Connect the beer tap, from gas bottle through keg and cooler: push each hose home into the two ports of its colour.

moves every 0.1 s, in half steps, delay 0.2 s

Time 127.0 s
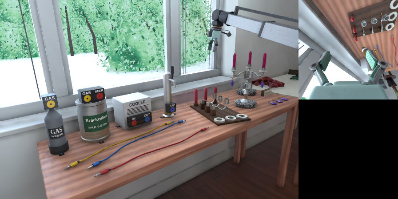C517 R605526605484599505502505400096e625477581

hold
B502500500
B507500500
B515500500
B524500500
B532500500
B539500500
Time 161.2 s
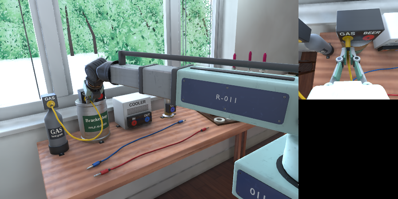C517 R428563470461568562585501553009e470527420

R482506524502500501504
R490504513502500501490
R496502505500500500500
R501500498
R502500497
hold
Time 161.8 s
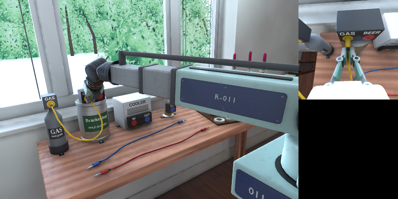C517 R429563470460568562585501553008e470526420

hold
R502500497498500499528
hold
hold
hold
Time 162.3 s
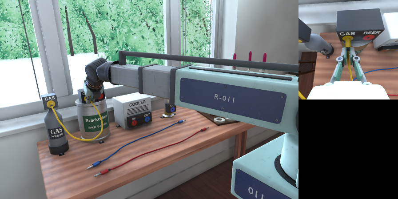C517 R429563470461568562585501553008e471526419

hold
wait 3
R510494497500502500500
R524486495500506500500
R553478500500516500500
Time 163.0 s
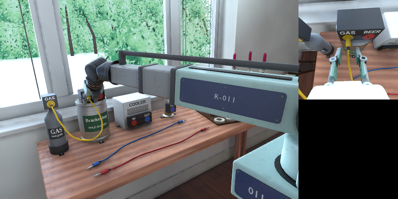C517 R429563470461569561585501553036e471526419

R582474507502526501500
R608482523503536500500
R624494538501544498500
R636508552501550498500
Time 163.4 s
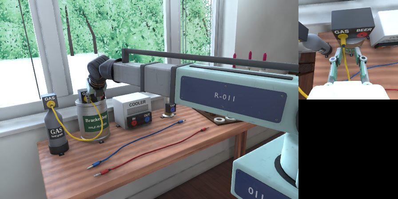C517 R435561469464568564588501548036e474524418

R630522560500554500500
R622532561501554498500
R618538563503554500500
R615544563503554500500
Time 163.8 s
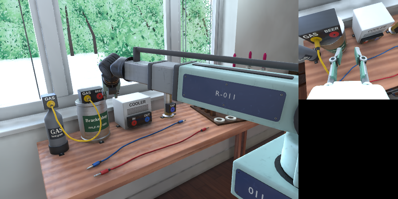C517 R454561476481568570597501526036e483524419

R612548564501554498500
R610552563501554498500
R608554563501554498500
R606558562501554498500
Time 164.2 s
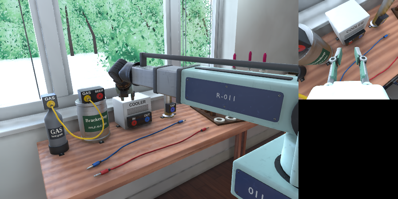C517 R472567486501568574600501498036e488530426

R606558562501554498500
R606560562501554498500
R606562562501554498500
R608564563501554498500
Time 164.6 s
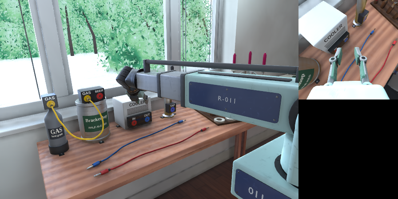C517 R488576495522567571595500470036e492537436

R609568564501554498500
R612568567500552500500
R612570567500550500500
R612570567500544500500
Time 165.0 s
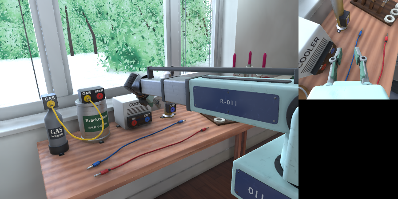C517 R505586505542567562583500444036e496546450

R609570564500538500500
R596560559500528500500
R578550549500520500500
R555536536500512500500
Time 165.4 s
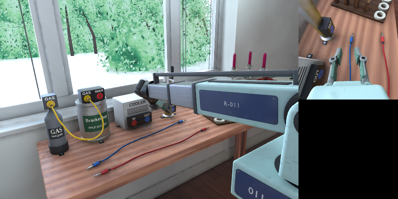C517 R522596516556567550566500425036e503555466

R539524524500508500500
R525518516
R517512510
R511508508
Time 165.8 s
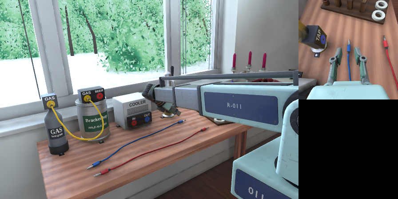C517 R532603522560567544559500420036e509561475

hold
R504502505
hold
hold
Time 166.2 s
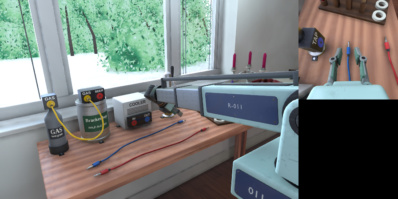C517 R535605524560567544559500419036e511563477

R500500500
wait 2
R503508502
R508518506
R513536510
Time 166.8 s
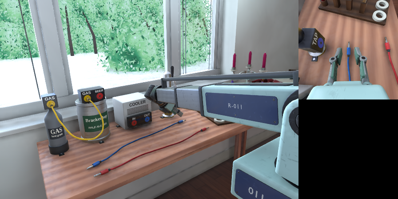C517 R535605524560567544559500419036e511563477

R514550511
R512556507
R508554503
R503542502
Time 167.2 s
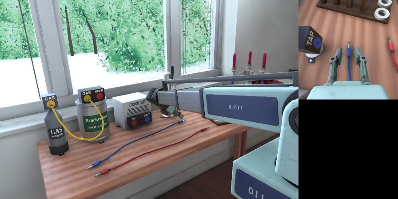C517 R537610525560567544559500419036e512566478

R502530501
hold
hold
R500504500
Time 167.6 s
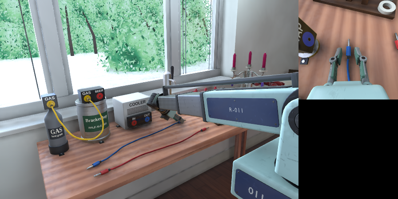C517 R537617526560567544559500419036e513573479

R500502500500500500464
hold
hold
hold
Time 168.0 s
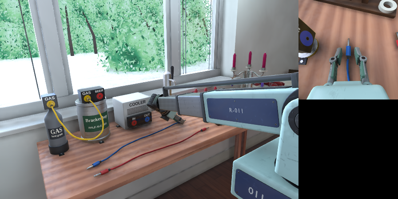C517 R537618526560567544559500419036e513574479

hold
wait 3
R500488500500498500500
R501474498500494500500
R503456500500484500500
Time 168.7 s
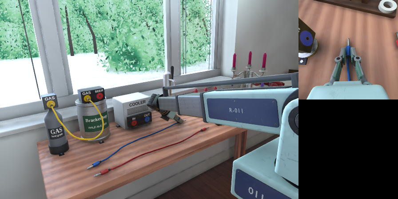C517 R537618526560567544559500419013e513574479

R506446499500474500500
R508446499500464500500
R510454497501456498500
R510464497501450498500
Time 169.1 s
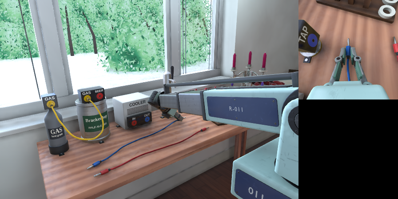C517 R538612526558567547564500423013e515569477

R510474497501448498500
R511484498500448500500
R511490498500448500500
R510496497500448500500
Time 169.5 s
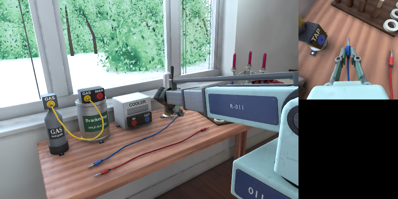C517 R539606525545566560580500440013e523564469

R511498496500448500500
R511502496500448500500
R511502496500448500500
R511504496500448500500
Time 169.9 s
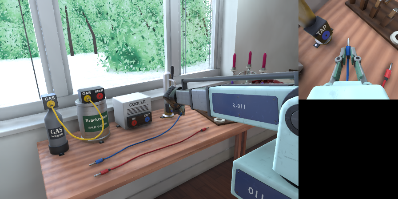C517 R541605525527567570594499465013e534562462

R511504496500446500500
R511506496500446500500
R511506496502448501500
R511506496502448501500
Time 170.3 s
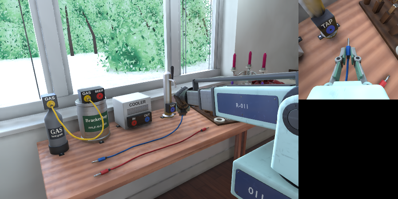C517 R542606524507567574600499492013e545563459

R510506497500448500500
R507506500500448500500
R505506504500448500500
R498506509502450501500
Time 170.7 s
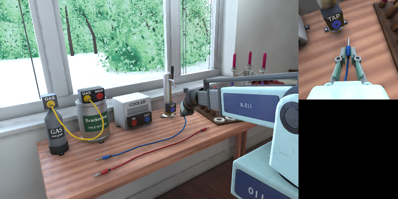C517 R544607524486567573598500519013e557563458

R496504515502456501500
R490502520502466501500
R488498523501476498500
R486498522501486498500
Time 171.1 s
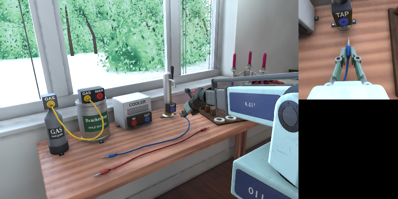C517 R544608525467567567590500544013e566564462

R488498519
R492498514500496500500
R494498508
hold
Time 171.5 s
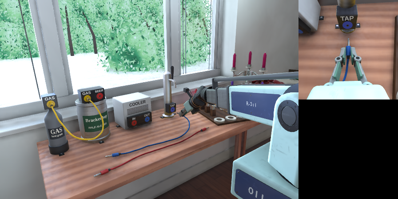C517 R543608528461566564585499553013e567565468

R499500502
hold
hold
R496494509500498500500
R490490517500496500500
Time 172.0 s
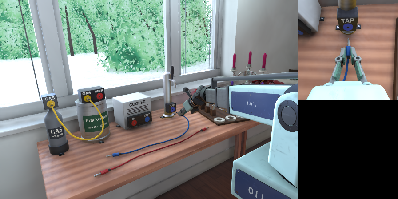C517 R542608529460566563584500554013e567565469

R484486528500492500500
R480486533500490500500
R480488533
R482492531499494502500
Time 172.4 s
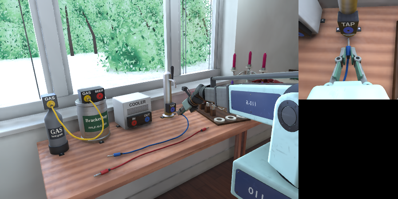C517 R540606532459567562583500555013e567564471

R483496530
R484498528502500501500
R482500527502506501500
R482500527502510501500
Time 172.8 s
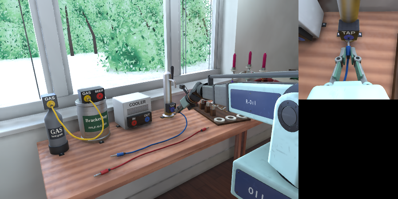C517 R538605537457567561581500558013e565562477

R481502528502512501500
R479502534
R477504540503506502500
R475504544
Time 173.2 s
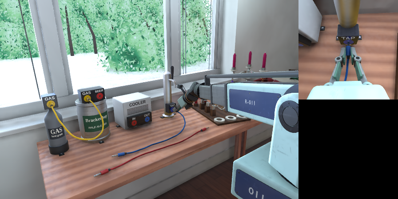C517 R535605540459566563584500554013e562563480

R472504547508502503500
R475504544
R478504536
hold
